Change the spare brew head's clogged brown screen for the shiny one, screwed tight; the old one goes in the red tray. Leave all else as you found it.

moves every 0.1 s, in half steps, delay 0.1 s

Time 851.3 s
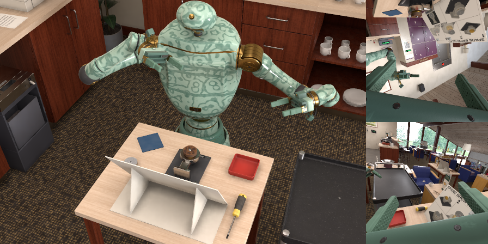C542 R486728579566508426434460437110e394769630 L590777572404511476519464409110e634812643

hold
R499496502 L499496502
R500486504e504490501 L501486503e505484504
R500474504e504480506 L501474503e508468507
R502462505e505470510 L500464504e507456509
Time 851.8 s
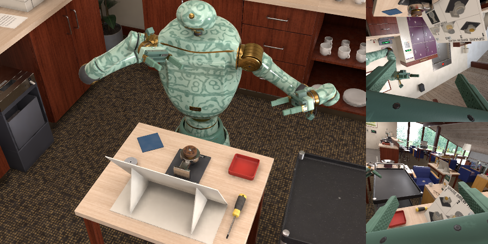C542 R486726579566508426434460437110e394768630 L590775572404511476519464409110e635811644

R500456504e507462511 L500456504e508452507
R499448502e507456509 L500446500498500499500e509448504
R500446500e508454507 L500446500e508448501
R502452501498500499500e507458511 L500452500e507450505
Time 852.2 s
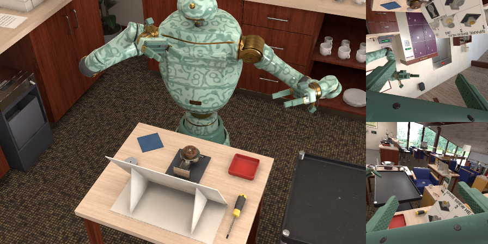C542 R486715580567508426434460437110e395760632 L590764572404511476518463409110e637801645

R499454502e504458512 L499454502e507450505
R499458502e505462510 L499458502e504454506
R500458500e505460510 L500458500e504454506
R500458500e505460510 L500458500e505454504
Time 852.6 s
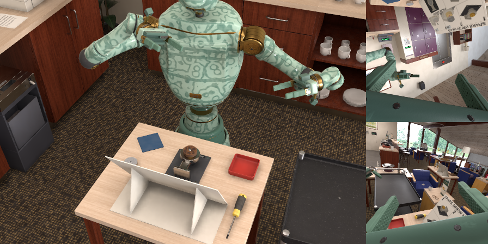C542 R486706580567507426434459437110e396750634 L590755573404511476518463409110e638790645

R500460500e505462510 L500458500e504456506
R499460502e505462508 L500458500e504454506
R500458500e505458508 L500458500e504452506
R500458500e504458508 L502458501e504454506
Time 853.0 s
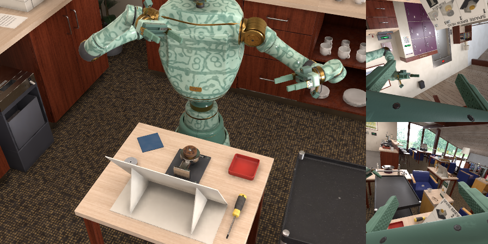C542 R486698580567507426434459437110e397742636 L590747573404511476518463409110e639780646

R500460500e504460508 L500460500e503456503
R498458499e504460506 L500458500e503456503
R498458499e504460506 L500458500e503454503
R500460500e504460506 L500458500e505454504
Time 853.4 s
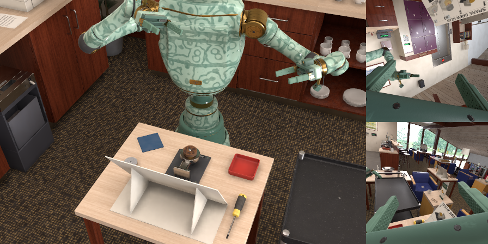C542 R486688580567507426434459437110e398733638 L590737572404511476518463409110e640770647

R500462500502500501500e504462506 L500462500e503456503
R500464500e504464506 L500464500502500501500e502456505
R500470500e503468510 L500468500e501456509
R500480500e502478507 L500480500e502468507
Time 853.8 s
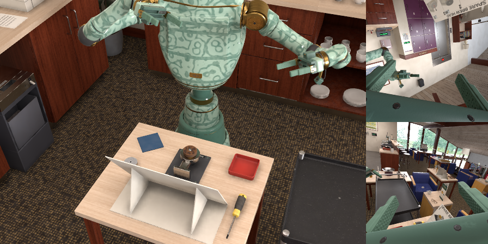C542 R486680579567508426434460436110e399725639 L590729572404511476518464409110e641760647

R498490499 Le502486505
L498498499
hold
L500496500
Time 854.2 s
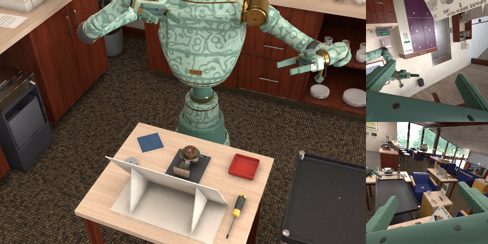C542 R486679579567508426434460436110e399723640 L590728572404511476518464409110e641756648

hold
hold
B503504500
B509512501
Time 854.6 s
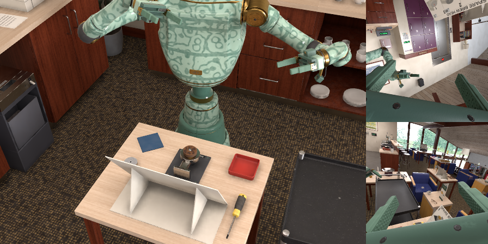C542 R486678579567508426434460437110e399722640 L590727572404511476518464409110e641756648

B515520501
B520528501
B525533502
B527536502
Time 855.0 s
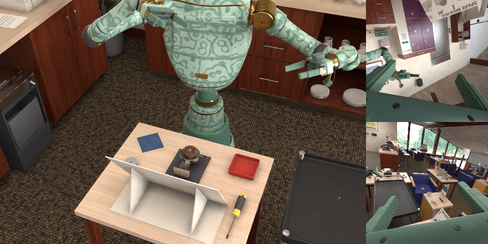C542 R494678570567508426434460436110e406722632 L598727563404511476519464409110e647756641

B527536502
B525534502
B522529502
B517523501
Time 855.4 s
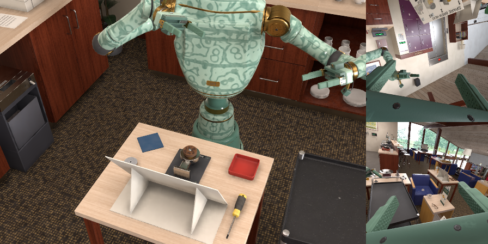C542 R507678555567508426435460436110e418722617 L611728549404511475519464409110e660756627

B511514501
hold
hold
hold
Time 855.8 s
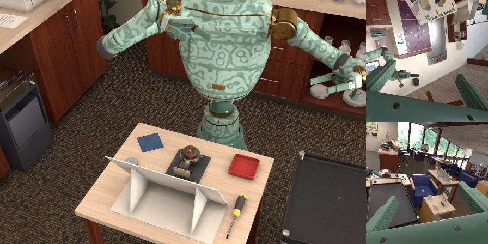C542 R511678550567508427435460436110e423722610 L615728544404511475519464409110e665756621

hold
hold
R509514505521494484500 L491484496499506521500
R514528514545488466496 L477466493496510544497
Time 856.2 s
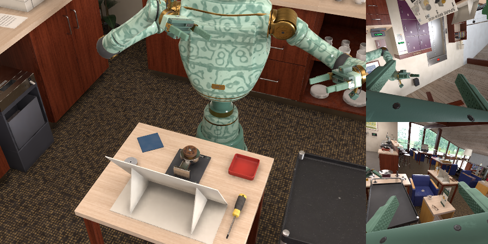C542 R511679550568508427435461435110e423722610 L615727544404510475520464409110e665756621

R521538519563484453500 L475454480494508562500
R527542519574482445500 L479448464494506573497
R526540521580482440500 L486454446499498577500
R521532523582482441497 L491466426507488573496
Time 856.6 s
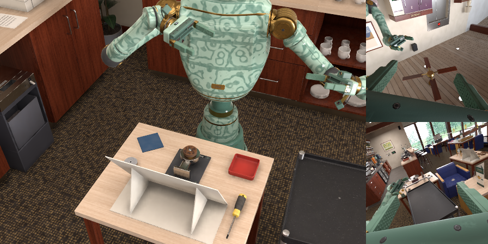C542 R516687554580513442441521422106e427732608 L610717539408465481530472409104e653768614

R516526525583482444500 L491486409518480566500
R514522525584482446500 L486506394527476559496
R510518519586484447500 L479528390534478547500
R506514513586486447500 L472544393538478536496
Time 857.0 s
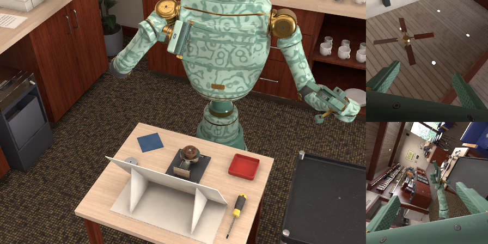C542 R519693559592508461472583451103e434745608 L607716518437432462549503413096e631780605

R501512509588486448500 L470558397540476524500
R494512504591486451497e541556511 L471566401542472514497
R491516496592488453500 L478576404544464508500
R489520489592492455500 L488582408546458502496
